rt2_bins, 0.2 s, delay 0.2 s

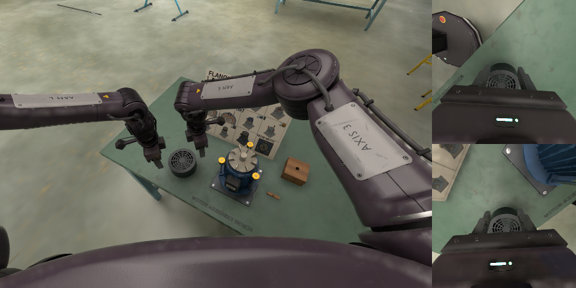R 520 52 891, -1 -1 -100, -96 -27 1, 60. L 477 216 886, -1 0 -100, 97 25 -1, 60. Base. Camera 130 0 1483, 57 -2 -82, -3 -100 0

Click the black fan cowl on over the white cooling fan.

0 127 130 124 128 128 128 116 129 126 125 128 128 128 115 128 128 128
